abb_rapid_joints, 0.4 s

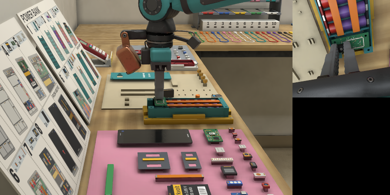R joints 16 15 90 0 75 -29, 771 -205 880, 0 0 -100, -23 97 0, 11. Camera 606 818 1208, 18 -93 -31, -98 -19 1
MoveAbsJ [16.1,14.7,90.2,0.0,75.1,-29.3], vmax, fine, tool0;
g_MoveTo 10.7;

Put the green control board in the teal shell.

MoveAbsJ [16.1,15.0,92.0,-0.1,72.9,-29.3], vmax, fine, tool0;
g_MoveTo 0.0;
